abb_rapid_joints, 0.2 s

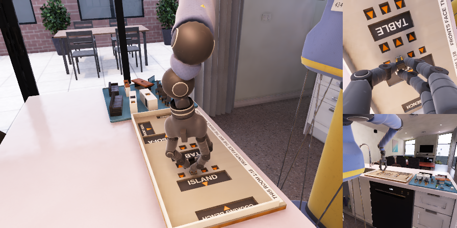R joints 101 -4 -124 74 -66 27 13, 780 136 65, -16 -9 -98, -90 43 11, 6, tips 0 -16 176, 15 18 178, -15 5 176. Torso joints 846. Base. Camera 992 678 515, -25 -86 -45, -96 29 -3
MoveAbsJ [100.8,-4.2,-124.5,74.4,-65.7,27.4,13.0], vmax, fine, tool0;
g_MoveTo 5.5;
Set_thumb [0.0,-16.5,175.9];
Set_index [15.2,17.6,178.0];
Set_middle [-15.2,5.5,175.8];
Set_torso [845.6];
Set_base [0.0,0.0,0.0];

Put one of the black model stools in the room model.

MoveAbsJ [100.7,-3.8,-124.2,75.0,-65.1,26.3,13.4], vmax, fine, tool0;
g_MoveTo 0.0;
Set_thumb [0.0,-11.7,174.3];
Set_index [15.2,9.4,175.2];
Set_middle [-15.2,5.4,175.3];
